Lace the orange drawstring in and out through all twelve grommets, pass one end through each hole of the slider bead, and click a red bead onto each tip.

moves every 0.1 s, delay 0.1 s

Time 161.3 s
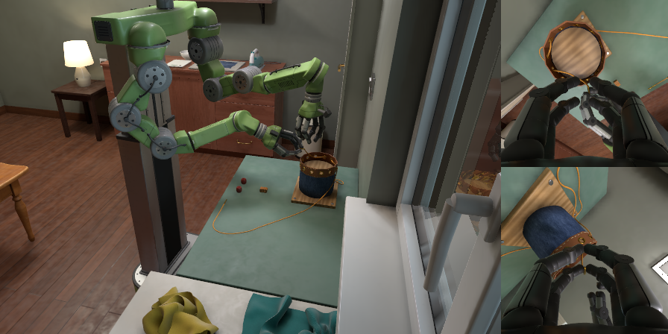C529 R550664585589544492538436567000t518493646i518506645m482509646r482492646e422646563 L559647576499600501416500445014t519515647i518485647m482485647r482515647e500605621

R499501502504502495500 L497515499
R499500501502501497500 L499509501
hold
hold
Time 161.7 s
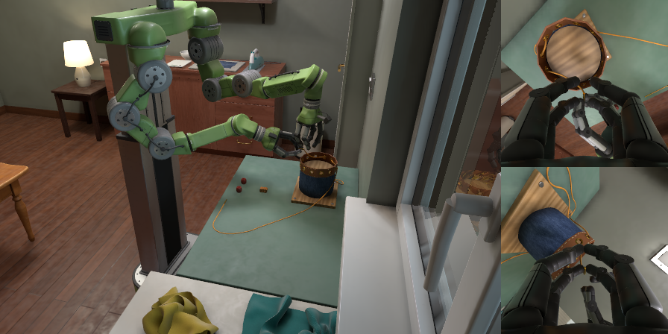C529 R550664586592538492534428561000t518493646i518506645m482509646r482492646e421646562 L558653574499600501421500438014t519515647i518485647m482485647r482515647e500608620

L499500501
hold
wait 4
R500500501
L500499501
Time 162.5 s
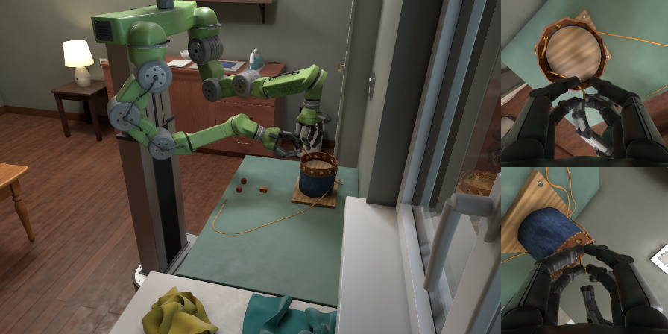C529 R550664585592538492534428561000t518493646i518506645m482509646r482492646e421646562 L558653575499600501421500438014t519515647i518485647m482485647r482515647e500608621

hold
R499499501
hold
L499500500
L499504500501499500500
